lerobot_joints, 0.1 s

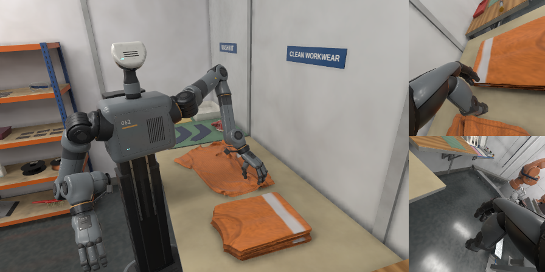R joints -18 23 -8 144 7 -86 24, 418 -279 188, 0 0 -100, 99 -10 0, 60, tips 17 9 124, 27 85 125, 6 85 124, -16 85 121. L joints 75 134 -146 135 -24 -25 117, 300 440 125, -1 -1 -100, -93 -37 1, 60, tips 17 -9 124, 27 -84 125, 6 -85 125, -16 -85 121. Torso joints 742. Base. Camera 1087 -272 791, -80 46 -38, 52 85 -6
{"right_j1.pos": -18.5, "right_j2.pos": 22.7, "right_j3.pos": -7.7, "right_j4.pos": 144.0, "right_j5.pos": 6.6, "right_j6.pos": -86.1, "right_j7.pos": 23.6, "right_grip.pos": 62, "right_thumb_x.pos": 16.7, "right_thumb_y.pos": 8.6, "right_thumb_z.pos": 123.7, "right_index_x.pos": 27.0, "right_index_y.pos": 84.6, "right_index_z.pos": 124.6, "right_middle_x.pos": 5.6, "right_middle_y.pos": 84.7, "right_middle_z.pos": 124.4, "right_ring_x.pos": -16.0, "right_ring_y.pos": 84.9, "right_ring_z.pos": 120.9, "left_j1.pos": 75.1, "left_j2.pos": 133.8, "left_j3.pos": -145.6, "left_j4.pos": 134.7, "left_j5.pos": -24.1, "left_j6.pos": -25.0, "left_j7.pos": 117.2, "left_grip.pos": 62, "left_thumb_x.pos": 16.8, "left_thumb_y.pos": -8.6, "left_thumb_z.pos": 123.7, "left_index_x.pos": 27.0, "left_index_y.pos": -84.4, "left_index_z.pos": 125.0, "left_middle_x.pos": 5.6, "left_middle_y.pos": -85.3, "left_middle_z.pos": 124.9, "left_ring_x.pos": -16.0, "left_ring_y.pos": -85.4, "left_ring_z.pos": 121.4, "t1.pos": 742.1, "forward.pos": 0.0, "left.pos": 0.0, "turn_left.pos": 0.0}

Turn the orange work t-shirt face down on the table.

{"right_j1.pos": -19.0, "right_j2.pos": 22.7, "right_j3.pos": -7.7, "right_j4.pos": 144.5, "right_j5.pos": 6.5, "right_j6.pos": -85.9, "right_j7.pos": 23.6, "right_grip.pos": 62, "right_thumb_x.pos": 16.8, "right_thumb_y.pos": 8.4, "right_thumb_z.pos": 123.7, "right_index_x.pos": 26.9, "right_index_y.pos": 84.8, "right_index_z.pos": 124.6, "right_middle_x.pos": 5.6, "right_middle_y.pos": 84.9, "right_middle_z.pos": 124.5, "right_ring_x.pos": -15.9, "right_ring_y.pos": 85.0, "right_ring_z.pos": 120.9, "left_j1.pos": 75.1, "left_j2.pos": 134.4, "left_j3.pos": -145.9, "left_j4.pos": 134.8, "left_j5.pos": -24.8, "left_j6.pos": -24.8, "left_j7.pos": 117.4, "left_grip.pos": 62, "left_thumb_x.pos": 16.9, "left_thumb_y.pos": -8.0, "left_thumb_z.pos": 123.6, "left_index_x.pos": 26.9, "left_index_y.pos": -85.0, "left_index_z.pos": 124.9, "left_middle_x.pos": 5.6, "left_middle_y.pos": -85.5, "left_middle_z.pos": 124.9, "left_ring_x.pos": -15.9, "left_ring_y.pos": -85.6, "left_ring_z.pos": 121.4, "t1.pos": 742.2, "forward.pos": -40.6, "left.pos": 0.0, "turn_left.pos": -0.1}
